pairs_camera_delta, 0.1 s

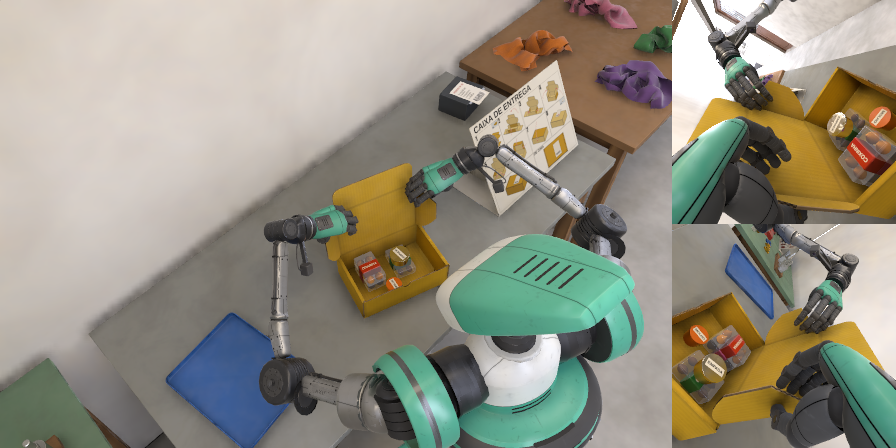R 233 -65 1528, -33 43 84, -82 31 -48, 19, tips 15 37 121, 21 70 124, 4 71 124, -12 77 122, -25 82 109. L 9 28 1475, 17 21 96, -91 40 7, 47, tips 15 -13 124, 21 -75 125, 4 -76 125, -12 -75 122, -28 -77 109. Base. Camera 1378, -7 -62 -78

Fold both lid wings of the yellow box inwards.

R: position x=-1 y=+2 z=-1 rotation rx=-0.3 ry=+1.2 rz=+1.0 grip=+16 thumb thumb_x=-1 thumb_y=-15 thumb_z=+3 index index_x=+0 index_y=+0 index_z=+1 middle middle_x=+0 middle_y=-1 middle_z=+1 ring ring_x=+0 ring_y=-6 ring_z=+0 little little_x=-2 little_y=-7 little_z=+1 | L: position x=+1 y=+0 z=+0 rotation rx=-0.5 ry=-1.0 rz=-1.7 grip=-40 thumb thumb_x=+3 thumb_y=-35 thumb_z=-8 index index_x=+0 index_y=+16 index_z=-3 middle middle_x=+0 middle_y=+8 middle_z=-2 ring ring_x=+0 ring_y=+4 ring_z=+0 little little_x=+0 little_y=+5 little_z=+0 | base forward=+0 left=+0 turn_left=+0.0
